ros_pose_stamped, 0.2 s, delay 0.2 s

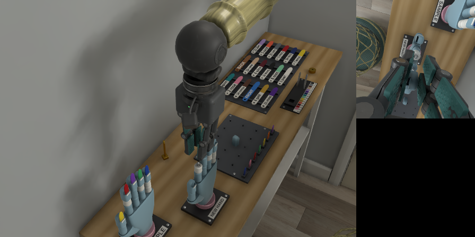R 471 402 234, -1 2 -100, 98 21 -1, 17. Camera 106 794 791, 55 -50 -67, -69 -72 -3
pose: {position: {x: 0.4711, y: 0.4024, z: 0.2338}, orientation: {x: -0.629, y: -0.777, z: -0.003, w: 0.012}}
gripper: {position: 0.0171}

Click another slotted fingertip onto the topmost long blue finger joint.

pose: {position: {x: 0.4707, y: 0.4047, z: 0.2265}, orientation: {x: -0.623, y: -0.782, z: -0.006, w: 0.013}}
gripper: {position: 0.0002}
